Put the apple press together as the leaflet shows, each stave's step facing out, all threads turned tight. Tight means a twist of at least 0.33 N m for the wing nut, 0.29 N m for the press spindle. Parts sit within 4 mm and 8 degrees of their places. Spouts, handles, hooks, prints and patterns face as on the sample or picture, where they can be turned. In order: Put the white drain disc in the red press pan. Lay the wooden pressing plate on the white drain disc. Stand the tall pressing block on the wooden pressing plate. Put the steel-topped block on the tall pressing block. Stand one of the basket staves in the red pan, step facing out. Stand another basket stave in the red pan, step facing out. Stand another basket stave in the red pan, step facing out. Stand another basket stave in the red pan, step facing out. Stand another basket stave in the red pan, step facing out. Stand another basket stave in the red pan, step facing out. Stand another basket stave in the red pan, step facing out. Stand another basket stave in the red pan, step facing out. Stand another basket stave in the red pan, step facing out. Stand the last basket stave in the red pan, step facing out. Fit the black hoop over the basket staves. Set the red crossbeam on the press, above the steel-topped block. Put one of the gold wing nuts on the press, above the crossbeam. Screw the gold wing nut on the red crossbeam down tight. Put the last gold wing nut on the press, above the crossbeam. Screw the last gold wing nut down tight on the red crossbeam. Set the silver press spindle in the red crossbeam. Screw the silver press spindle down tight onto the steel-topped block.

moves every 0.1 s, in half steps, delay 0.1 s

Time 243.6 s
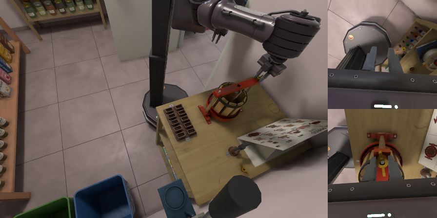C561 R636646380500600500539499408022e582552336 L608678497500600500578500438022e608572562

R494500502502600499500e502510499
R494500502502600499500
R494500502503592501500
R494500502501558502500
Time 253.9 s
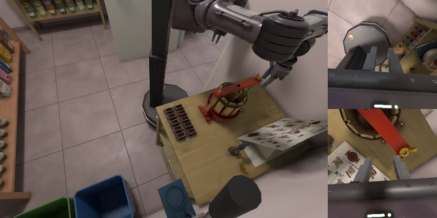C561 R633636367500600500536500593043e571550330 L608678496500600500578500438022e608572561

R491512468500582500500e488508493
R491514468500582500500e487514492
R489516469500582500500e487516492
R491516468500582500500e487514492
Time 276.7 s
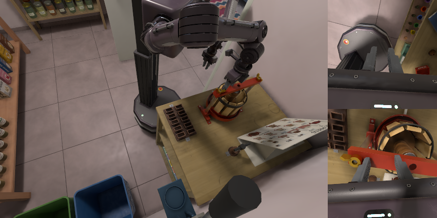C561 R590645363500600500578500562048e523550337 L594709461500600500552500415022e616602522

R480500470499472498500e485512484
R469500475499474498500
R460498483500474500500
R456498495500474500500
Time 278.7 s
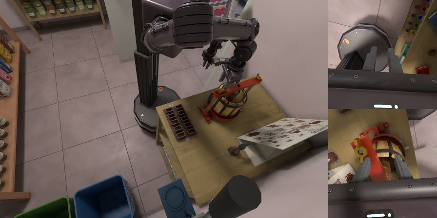C561 R584645366500600500488500599048e519550336 L594709461500600500552500415022e616602522

R477500465499474498500e476520475
R463500472500474500500
R455500479500474500500
R451500484500474500500
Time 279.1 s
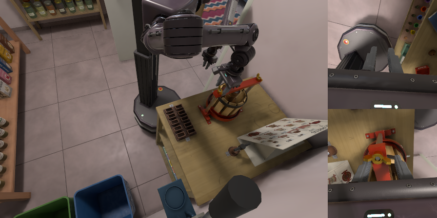C561 R579645359500600500468500595048e513553331 L594709461500600500553500415022e616602522

R451498494500474500500
R461498502500476500500
R495500496498486501500
R528500489
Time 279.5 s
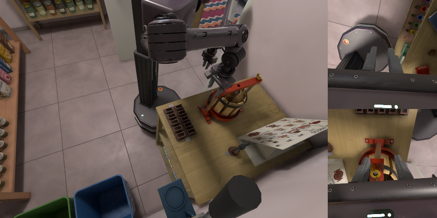C561 R570645358500600500452500587048e504555328 L594709461500600500552500415022e616603522

R540500496
R532500505500500500460
R514500507500500500460
R500500504502500499460
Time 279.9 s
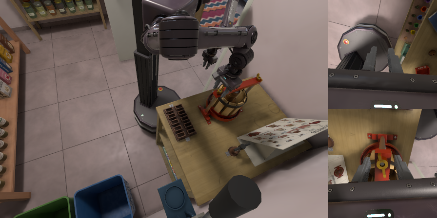C561 R578646357500600500451500587048e511554330 L594709461500600500552500415022e616603521

hold
R497500499500500500461
hold
hold
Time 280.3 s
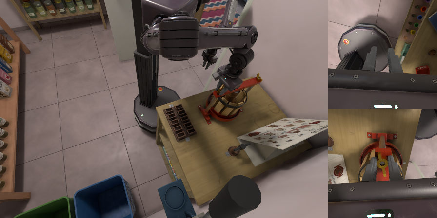C561 R578646357500600500451500587021e511554330 L594709460500600500552500415022e616602522

hold
hold
R497500502500542500500
R497500502500584500500e507508496
R497500502500600500500
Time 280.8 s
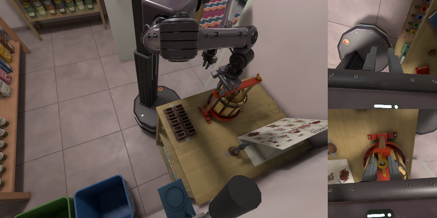C561 R578646357500600500471500596021e511554330 L594709461500600500552500415022e616603522

R497500502500600500500
R497500499500600500500e508512495
R497500499500600500500
R497500499500600500500
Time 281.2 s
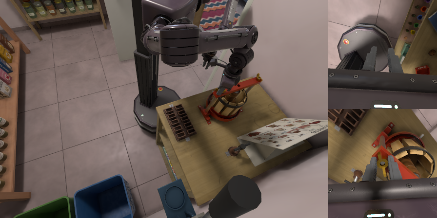C561 R578646358500600500545500589021e512557328 L594709461500600500553500415022e616602522

R497500499500596500500
R498500497500582500500e506506498
R498500497500566500500
R496500498500552500500
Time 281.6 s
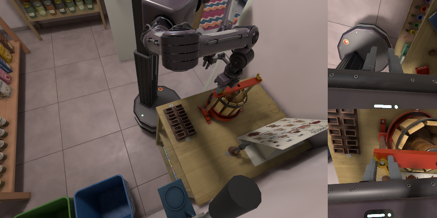C561 R578646358500600500589500545022e512559327 L594709461500600500553500415022e616602522

R494500499500540500500
R494500499498528501500
R494500499498518501500
R494500499500514500500e503494505
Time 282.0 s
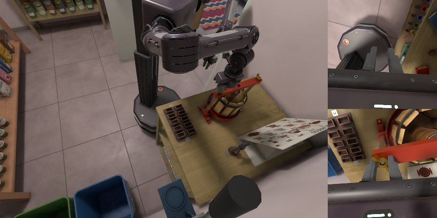C561 R578646357500600500597500525022e512560326 L594709461500600500552500415022e616602522

R494500499500514500500
R494500499498514501500
R494500499498514501500
hold
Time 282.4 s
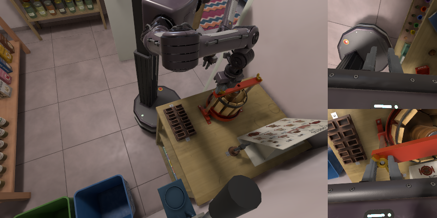C561 R578646357500600500598500521022e512559326 L594709461500600500552500415022e616602522

hold
R494500499500510500521
hold
hold
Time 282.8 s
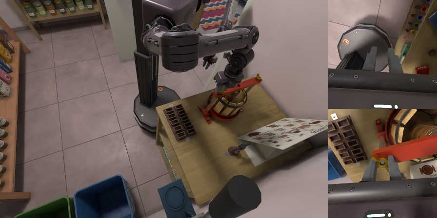C561 R578646357500600500598500519022e512559326 L594709461500600500552500415022e616602522

hold
hold
R498498501
R498494501
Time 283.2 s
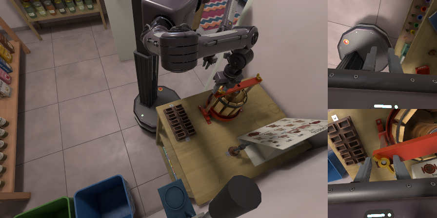C561 R578646357500600500599500516043e512560326 L594709461500600500552500415022e616602522

R498478501e499486510
R500462500500498500507e493472519
R506458487500484500500e495472518
R516464466500468500500
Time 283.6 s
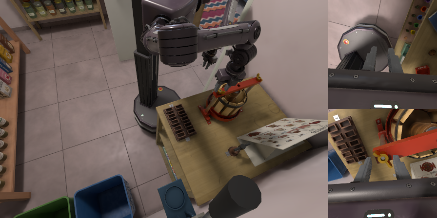C561 R578642357500600500599500516043e511556328 L594709461500600500552500415022e616603522

R532486439500452500500
R545512418498440501500
R549536411498432501500
R549550411500428500500
